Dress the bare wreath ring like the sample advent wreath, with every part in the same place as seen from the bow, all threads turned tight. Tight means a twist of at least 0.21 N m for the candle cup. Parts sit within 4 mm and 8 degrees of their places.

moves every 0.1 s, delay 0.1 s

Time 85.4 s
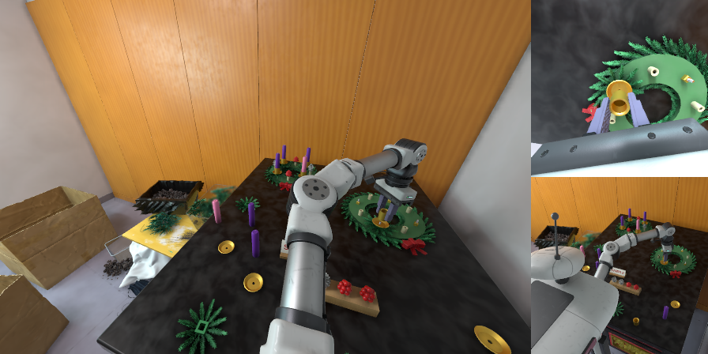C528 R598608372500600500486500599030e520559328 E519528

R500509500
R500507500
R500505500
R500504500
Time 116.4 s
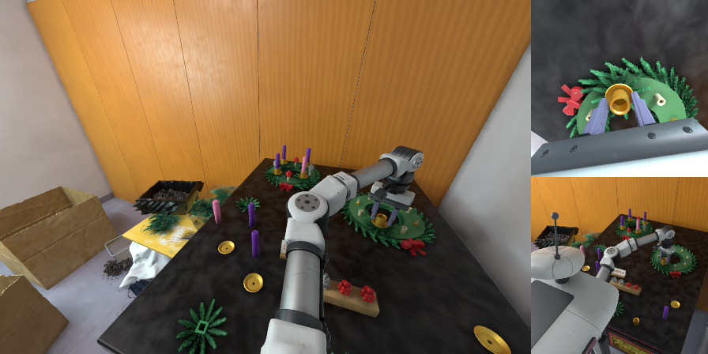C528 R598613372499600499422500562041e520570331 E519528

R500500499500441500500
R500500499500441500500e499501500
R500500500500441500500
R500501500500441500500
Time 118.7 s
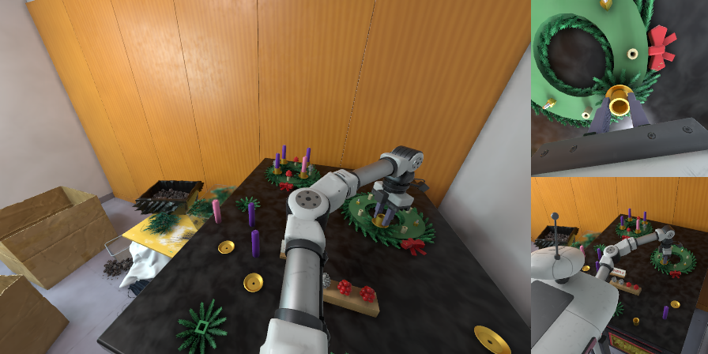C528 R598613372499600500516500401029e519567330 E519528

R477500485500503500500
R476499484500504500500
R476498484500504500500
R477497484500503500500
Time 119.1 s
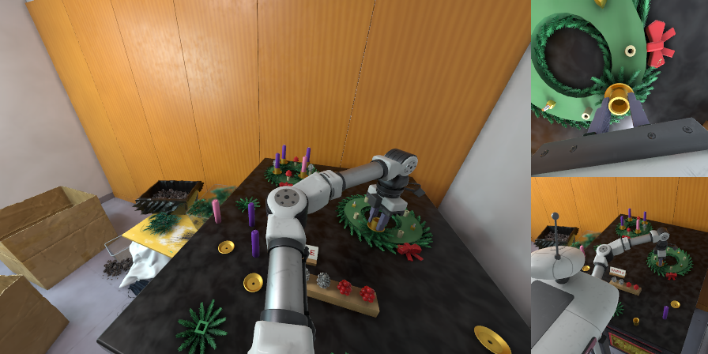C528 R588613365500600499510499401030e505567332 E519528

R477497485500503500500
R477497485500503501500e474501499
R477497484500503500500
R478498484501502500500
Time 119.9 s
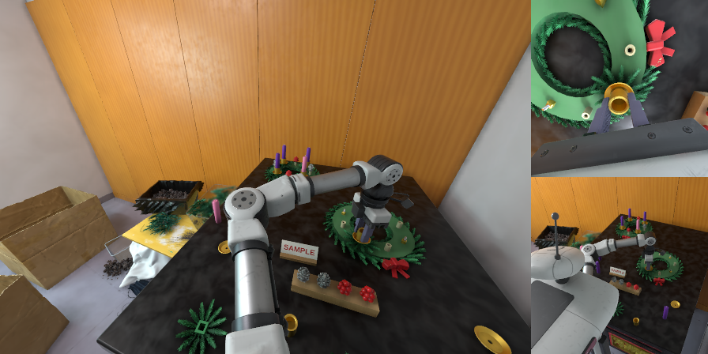C528 R571613354500600499504499400029e486567331 E519528

R488498491
R495498496
hold
hold
hold
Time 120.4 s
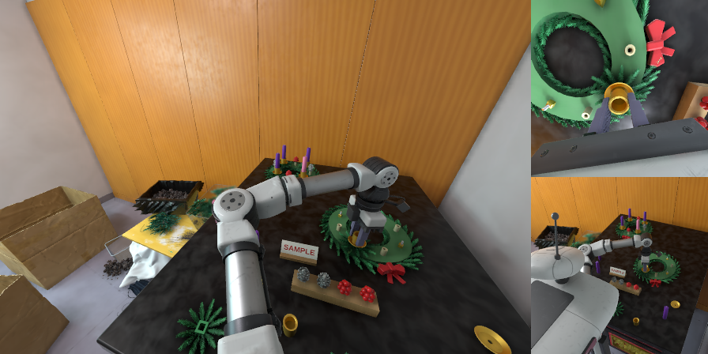C528 R567613351499600499503499400029e480567329 E519528

R500498500
R500497500
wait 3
R499498500500523500500
R499498500500543500500
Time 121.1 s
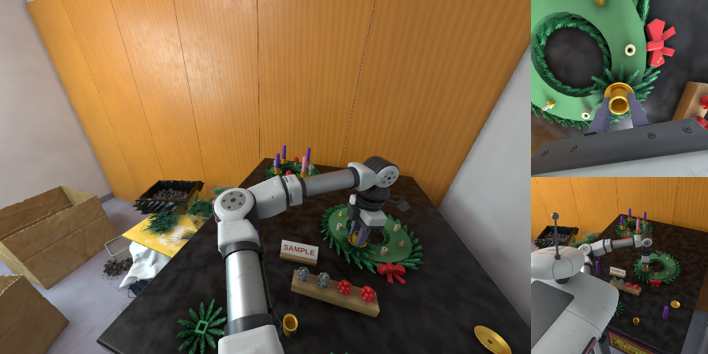C528 R567612351499600499501499400030e481567330 E519528

R500498499500536500500
R501498499500516499500
hold
R500498499500500500500
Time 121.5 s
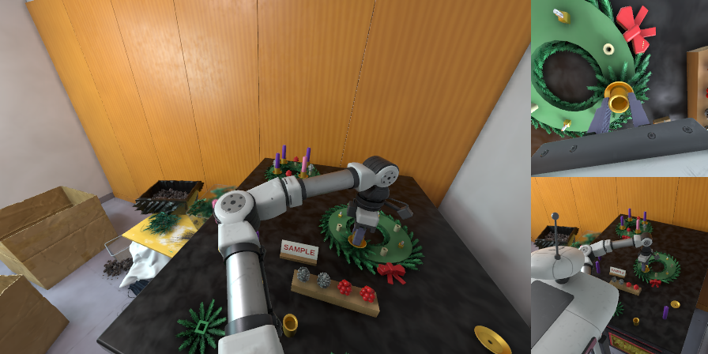C528 R567612351499600499462499408030e481569330 E519528

hold
hold
hold
R500498500500510500500e499491498
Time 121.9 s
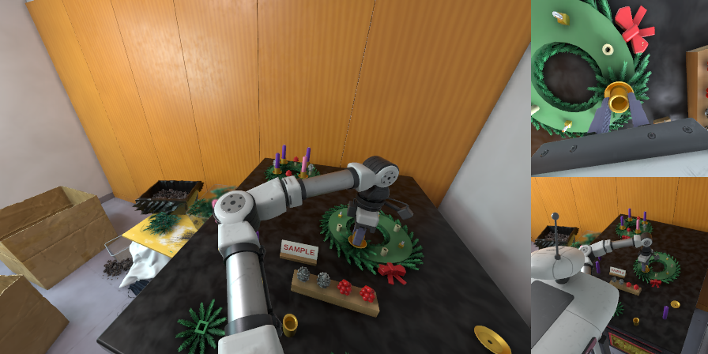C528 R567612351499600499461499408030e481569330 E519528

R500498500500518500500e498488497
R499499500500514500500
hold
R500499499500502500500
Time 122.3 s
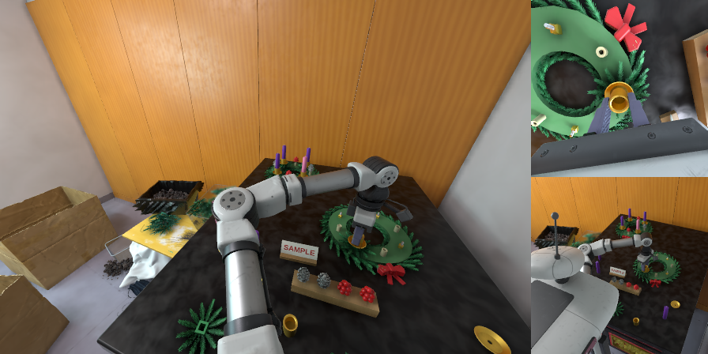C528 R567612351499600499448499415030e480566329 E519528

hold
R500499499500502500511
hold
hold
hold
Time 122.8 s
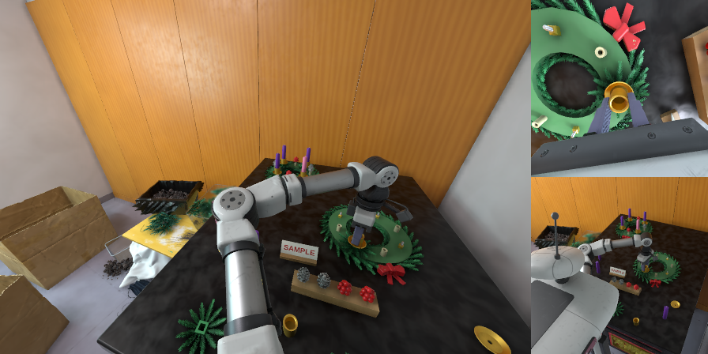C528 R567612351499600499446499416036e480566329 E519528

hold
hold
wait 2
R500501500
hold
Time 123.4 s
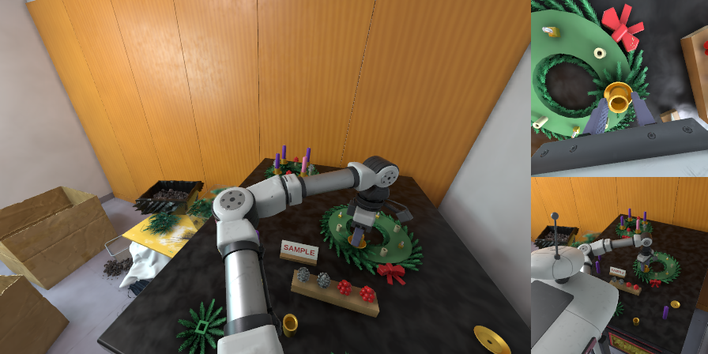C528 R567612351499600499446499416040e480566329 E519528

R500501500
hold
hold
R501489498500499500540
R504480494500497500540
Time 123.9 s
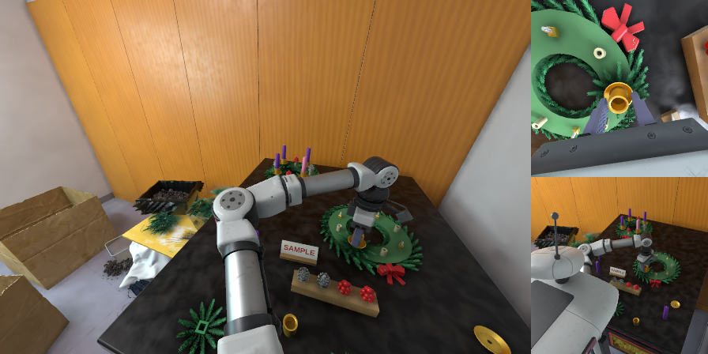C528 R567612351499600499446499416040e480566329 E519528

R513481482500493500540
R522490469500489500540
R525497460500485500540
R521501457500483500540
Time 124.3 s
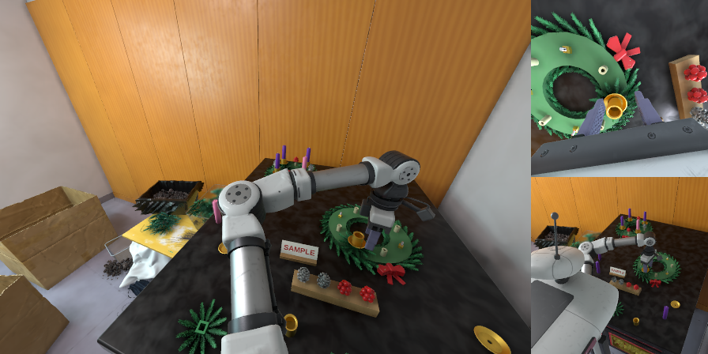C528 R574606340499600499459499409067e486561329 E519528

R512502453500482500540
R504503450500481500529
R496502448500482499500
R490503446499482499500
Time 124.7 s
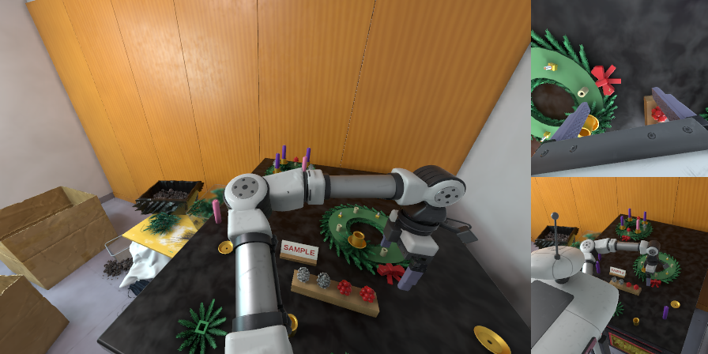C528 R577607323499600500481500402110e488557328 E519528

R485503445499483500500e493497497
R483503446499483500500e495503500
R483504448499484500500e496500499
R483506450499484500500e498493497
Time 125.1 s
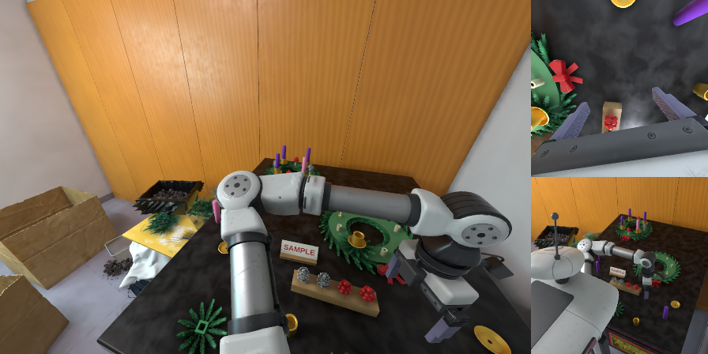C528 R571608300500600500505500400110e485555327 E519528

R486510460500486500500e502500500
R491512473499488500500e504511505
R496509487499493500500e504511505
Re502506503
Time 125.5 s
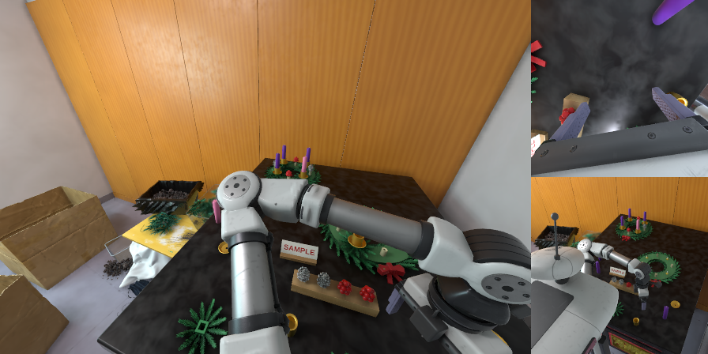C528 R566612286500600499524499403110e485555327 E519528

hold
hold
hold
R500500500
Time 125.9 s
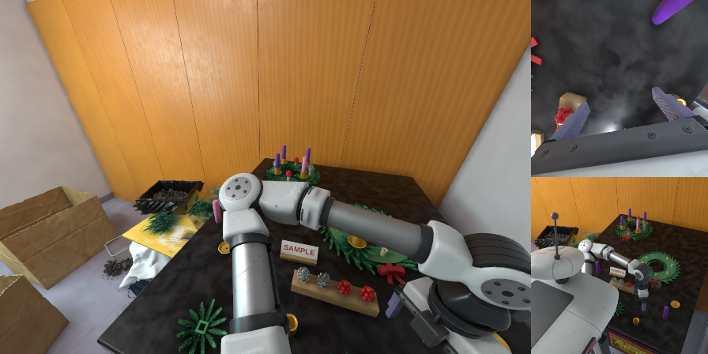C528 R566612285500600499524499403110e486557328 E519528

B498502500
B494508500
B488517500
B482526500
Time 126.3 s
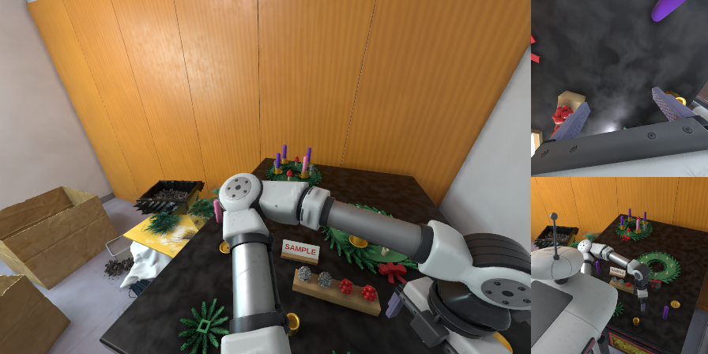C528 R565612285499600499524499403110e485557328 E519528

B477532500
B474536500
B473539500
B473539500
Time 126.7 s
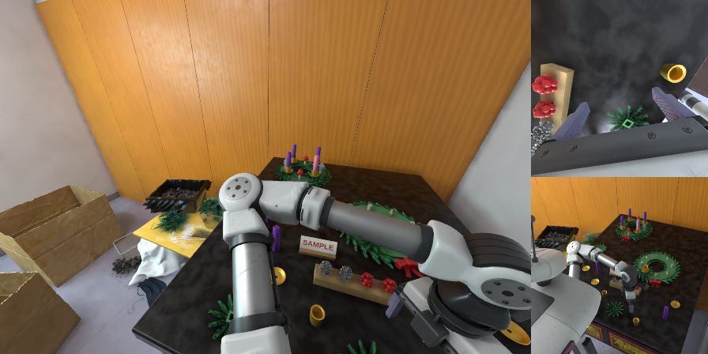C528 R566612285500600499524499403110e488557328 E519528

B475536500
B479530500
B484523500
B489515500
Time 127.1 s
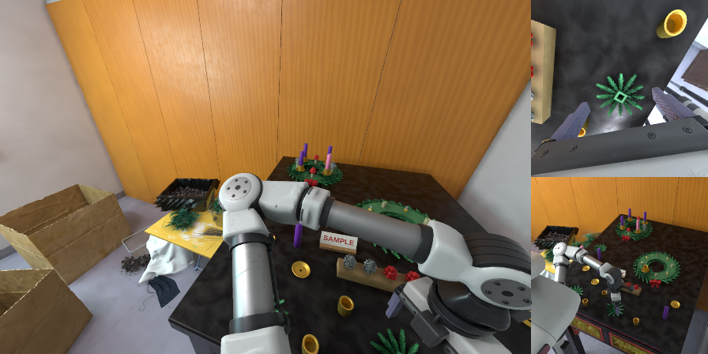C528 R566612285500600499524499403110e488557328 E519528

hold
hold
hold
hold
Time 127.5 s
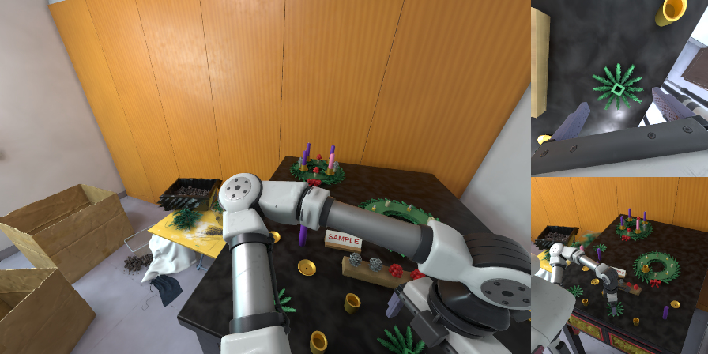C528 R566612285500600499524499403110e486557328 E519528

hold
hold
hold
E498501
E482505
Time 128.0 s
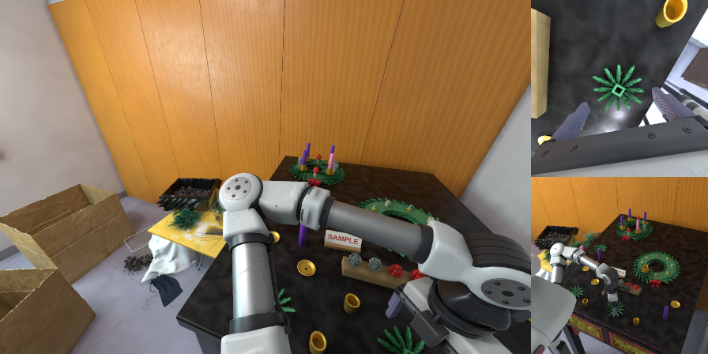C528 R566612285500600499525499403110e486557328 E519528

E452513
E418522
E392529
E384531
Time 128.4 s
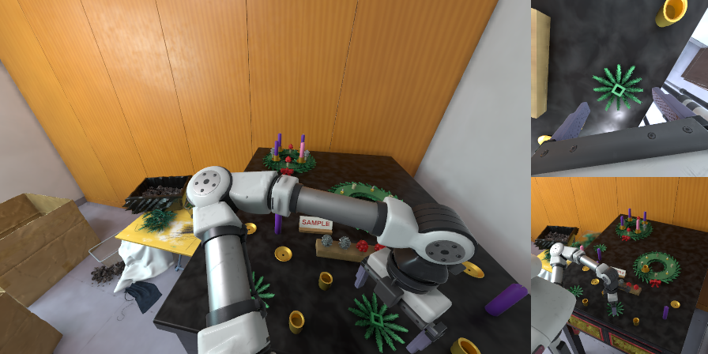C531 R552611298500600499544499410110e466555324 E508531

E395528
E425520
hold
hold
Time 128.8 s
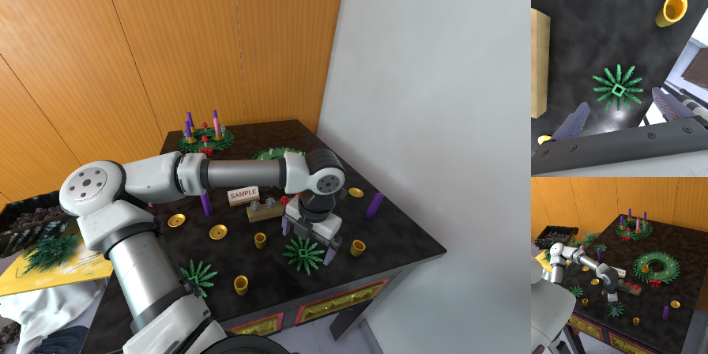C537 R519608316500600499576499435110e430553304 E484538

hold
hold
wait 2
R500501500
R500507501
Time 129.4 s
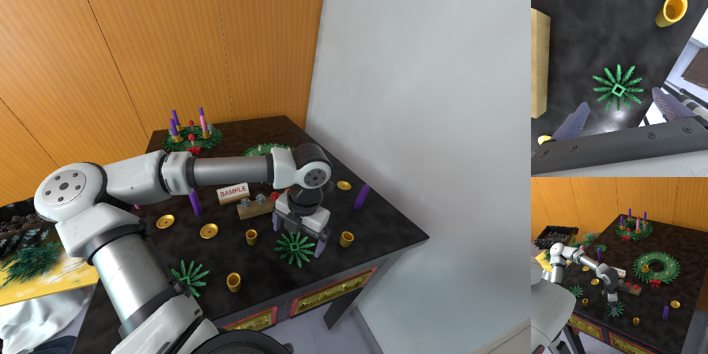C538 R516608317500600499578499438110e427553302 E482538

R500514503500499500500
R500518503
R500519501
R500518500
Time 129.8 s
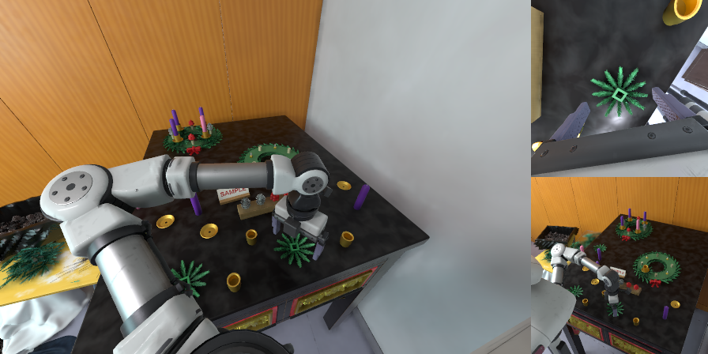C538 R516614318500600499579499439110e427554303 E482538

R500516499
R500510500
R500504500
hold
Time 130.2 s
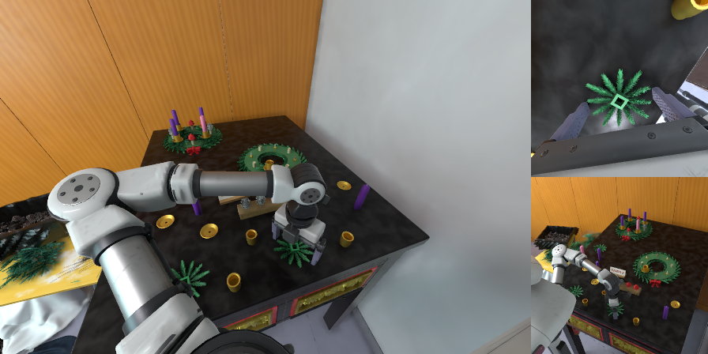C538 R516619317500600499579499439110e427557304 E482538

R500500500500500500497
hold
hold
R500500500500500500497
hold
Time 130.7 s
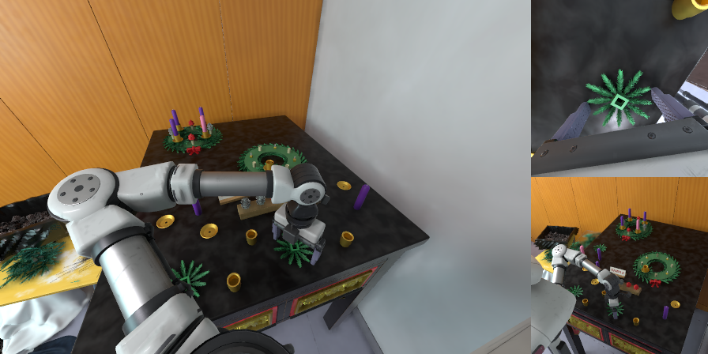C538 R516619317500600499579499439104e427557304 E482538

R500500500500500500497
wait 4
R500500500500500500497
hold
hold
hold
R500500500500500500497
R500500501
hold
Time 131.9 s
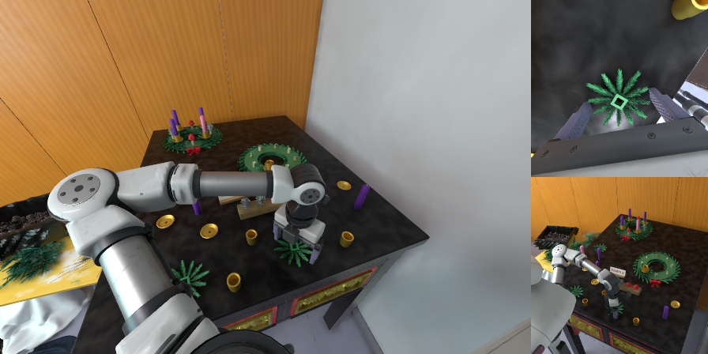C538 R516619317500600499579499439101e427557304 E482538

hold
R500500500500500500497
hold
R500497500
R500486500
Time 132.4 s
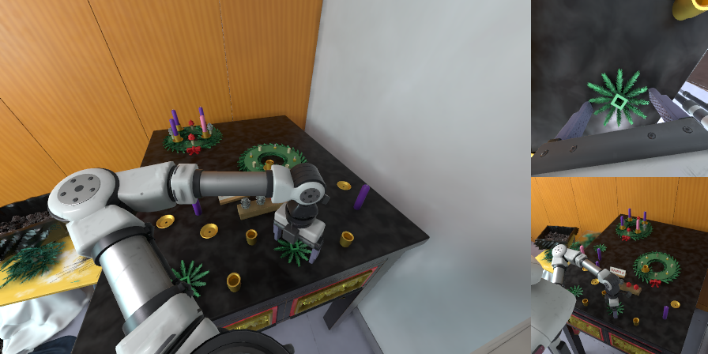C538 R516619318500600499579499439098e427557304 E482538

R500473500500500500497
R501459502
R502452507500501500500
R504454518500508500500
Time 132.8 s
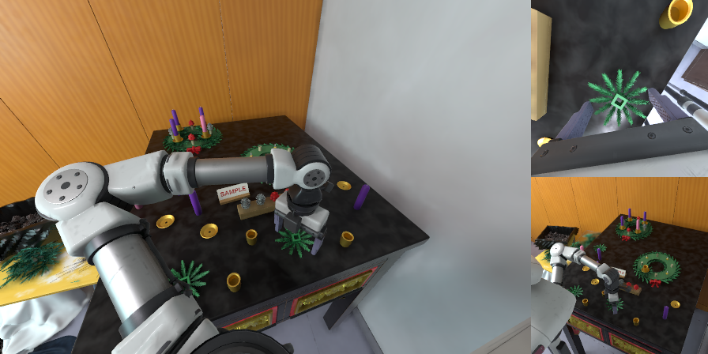C538 R516607318500600499579499439097e427553302 E482538

R507462528500517500497
R510476540500526500500
R511487548500533501500e522516529
R511496553500535501500
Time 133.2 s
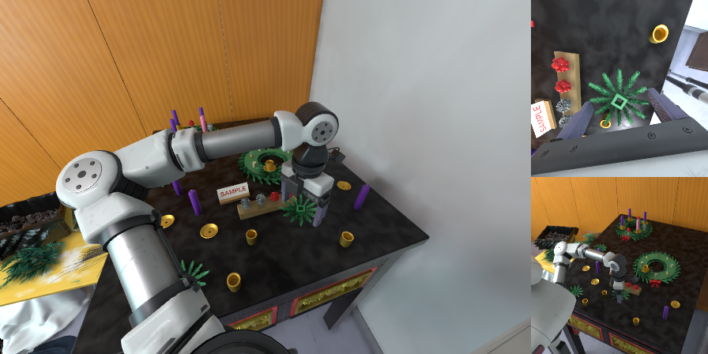C538 R519593332501600499559499420096e432550306 E482538

R512500555500535500497
R512501556500534500500e526501519
R512501555501534500500e528496517
R512500555501534500500
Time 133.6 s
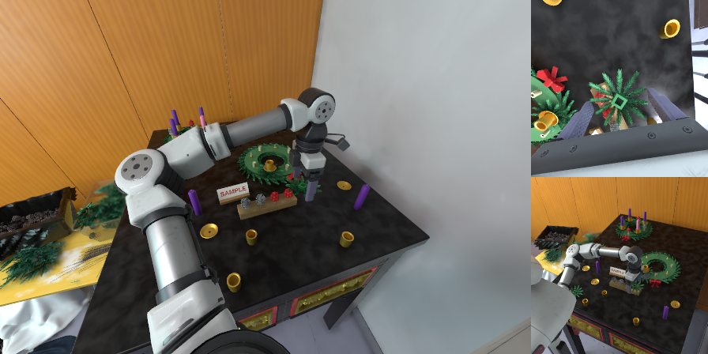C538 R524592354500600498514498401094e443556317 E482538

R513501555501534500497
R512502556501534500500
R512501556501534500500e539500516
R512501555501533500500e543495513
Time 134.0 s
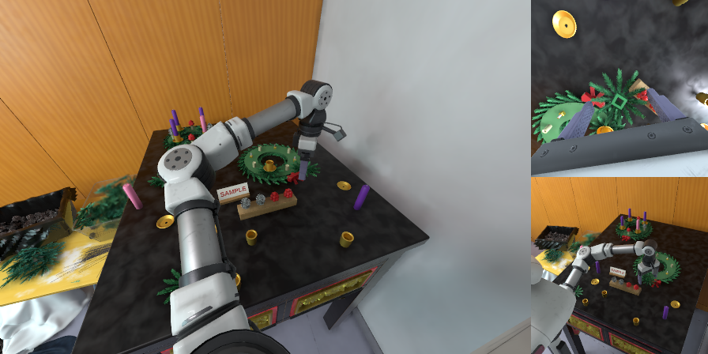C538 R530593379500600498460498408093e461557326 E482538

R513503555501532500497e547499512
R512510552501533500500e548507512
R510518546501532500500
R506524532502521500500
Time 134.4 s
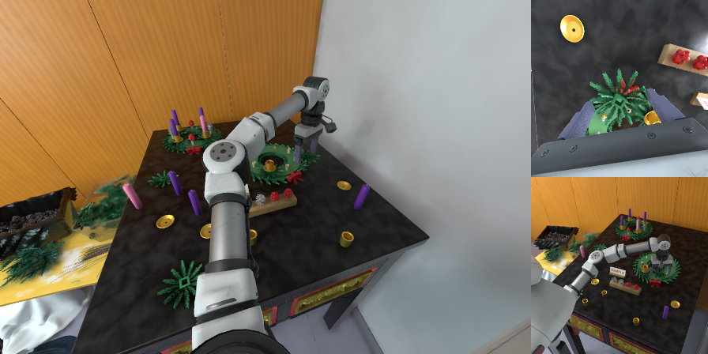C538 R535596400500600498424498436092e481559331 E482538

R503524517502509500497
R501516507
hold
hold
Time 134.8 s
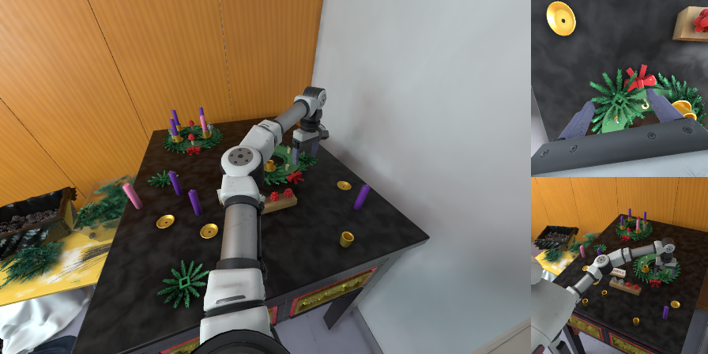C538 R536603404500600499419499442090e484562333 E482538

hold
B501500500
B510500500
B525499500
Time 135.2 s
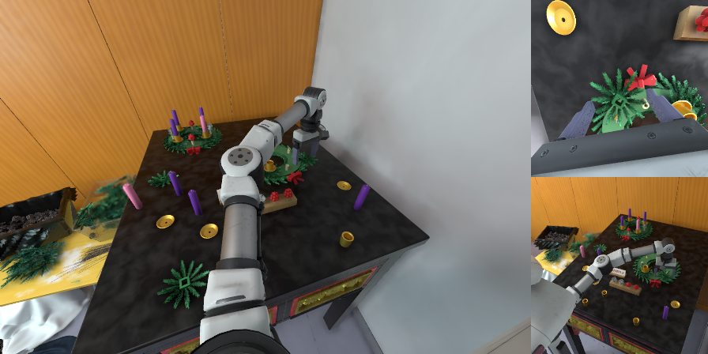C538 R536603404500600499419499442090e484562333 E482538

B540499499
B545499499
B538500499
B522500500
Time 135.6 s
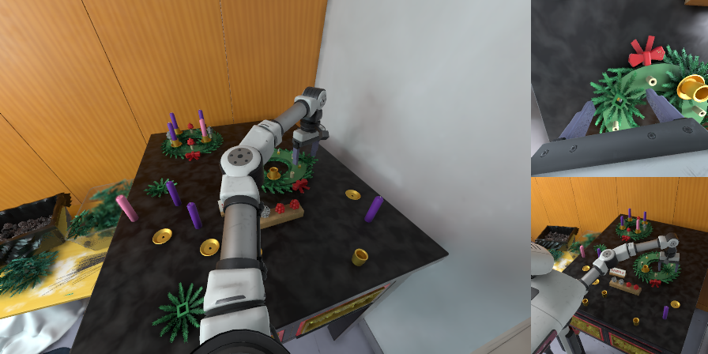C538 R535604404500600499419499442090e484562332 E482538

R501497497
hold
hold
hold
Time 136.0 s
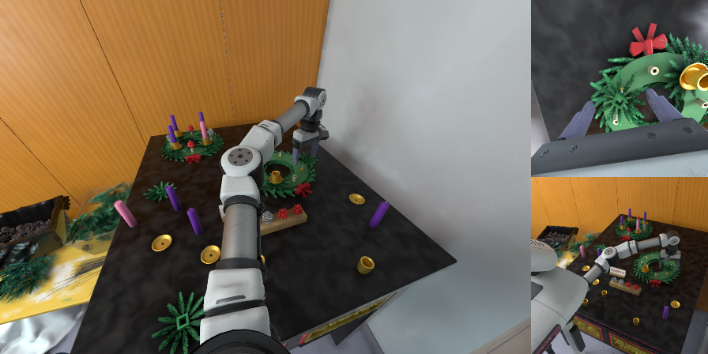C538 R535603404500600499419500442090e484562333 E482538

hold
hold
R500501500
R498508500
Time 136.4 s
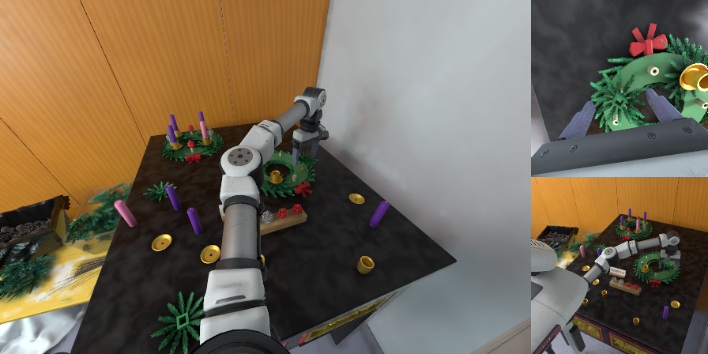C538 R535603404500600499419500442090e484562333 E482538

R496515501
R496512501500499501500
R498505500
R501504499
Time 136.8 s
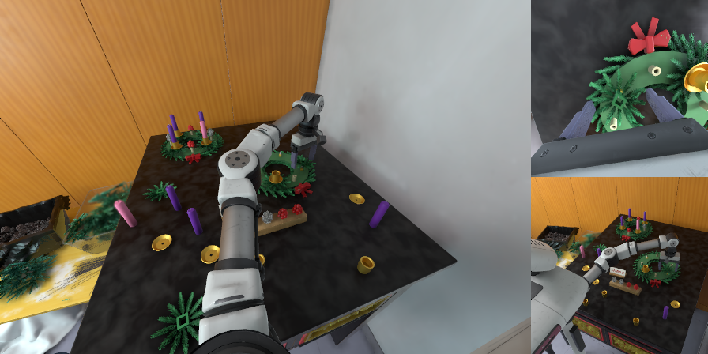C538 R534607404499600499419499441090e482564333 E482538

R501508500
R500511500
R500511500
R500511500
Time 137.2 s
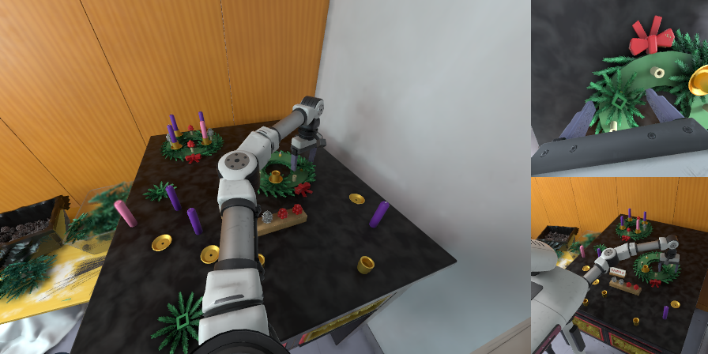C538 R534611404499600499419499441090e481566333 E482538

R500510500
hold
R500503500
hold
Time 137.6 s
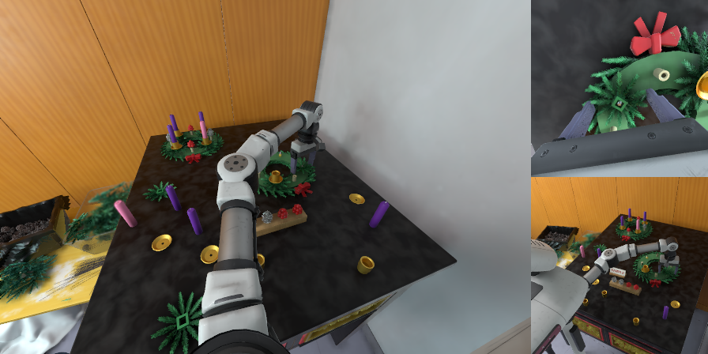C538 R534614404499600500419499441090e480567333 E482538

hold
R500500500500500500520
hold
hold
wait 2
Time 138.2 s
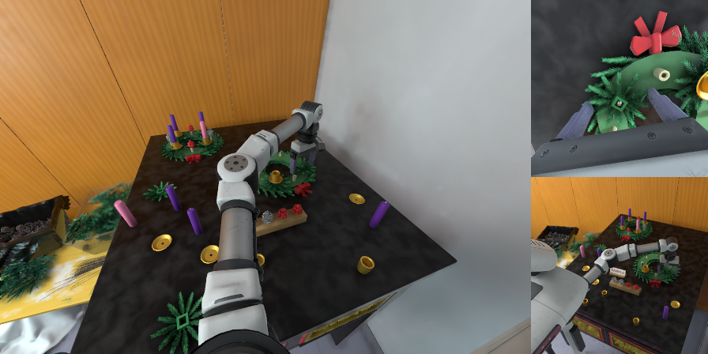C538 R534614404499600500419499441110e480567333 E482538

hold
hold
hold
hold
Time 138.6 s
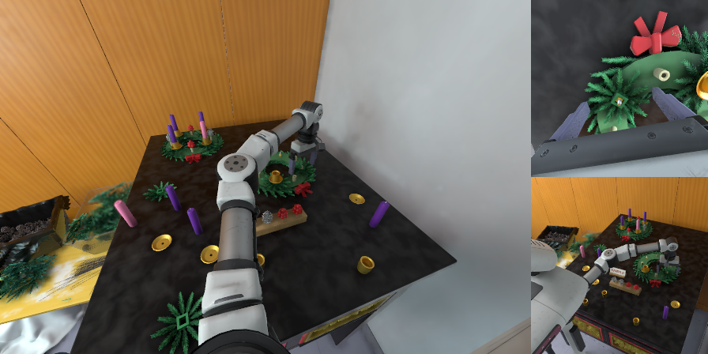C538 R534614404499600499419499441110e480567333 E482538

R499487500
R498472499
R491458497500499500500
R481456495500496500500
